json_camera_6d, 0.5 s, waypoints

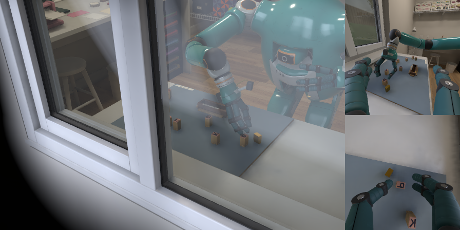R 234 35 1266, 43 90 11, -44 31 -84, 41, tips 0 -29 146, 12 29 147, -12 29 147. L 403 -121 1223, -94 -6 33, 32 -47 82, 126, tips 0 75 145, 12 -74 147, -12 -74 147. Camera 1521, -5 -86 -50
{"right": {"position": [0.234, 0.035, 1.266], "rotation": [0.787, -0.319, -0.527, -0.438, 0.311, -0.843], "gripper": 0.041, "thumb": [0.000, -0.029, 0.146], "index": [0.012, 0.029, 0.147], "middle": [-0.012, 0.029, 0.147]}, "left": {"position": [0.403, -0.121, 1.223], "rotation": [-0.109, -0.878, -0.465, 0.320, -0.474, 0.820], "gripper": 0.126, "thumb": [0.000, 0.075, 0.145], "index": [0.012, -0.074, 0.147], "middle": [-0.012, -0.074, 0.147]}}

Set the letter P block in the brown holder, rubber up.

{"right": {"position": [0.235, 0.066, 1.284], "rotation": [0.787, -0.319, -0.527, -0.438, 0.312, -0.843], "gripper": 0.017, "thumb": [0.000, -0.013, 0.142], "index": [0.012, 0.015, 0.144], "middle": [-0.012, 0.015, 0.144]}, "left": {"position": [0.403, -0.121, 1.223], "rotation": [-0.109, -0.879, -0.465, 0.320, -0.474, 0.820], "gripper": 0.126, "thumb": [0.000, 0.075, 0.145], "index": [0.012, -0.074, 0.147], "middle": [-0.012, -0.074, 0.147]}}
